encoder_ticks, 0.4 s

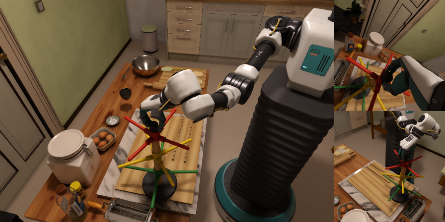R joints 68 1 50 -39 -109 69, 617 -345 1176, 0 0 -100, 7 -100 0, 29, tips 15 23 124, 24 66 125, 7 67 126, -10 41 56, -22 41 51. Torso joints 432. Base. Camera 973 15 1712, -56 -47 -69, -62 78 -3
2817,2060,2619,1604,810,2832,29,15,23,124,24,66,125,7,67,126,-10,41,56,-22,41,51,432,0,0,2048

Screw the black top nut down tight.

2702,2120,2904,1844,891,2362,30,15,23,124,24,67,125,7,68,126,-10,42,56,-22,41,52,432,0,0,2048
